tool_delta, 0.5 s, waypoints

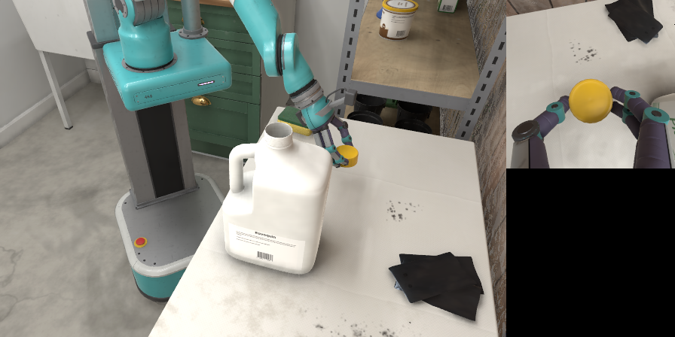R 180 491 610, 56 77 -31, -48 0 -88, 41, tips 0 -28 122, 10 27 123, -10 27 123. Camera 606, 0 66 75, 100 0 0

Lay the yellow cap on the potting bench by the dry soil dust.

R446501564499500501485t500512497i500490498m500490498
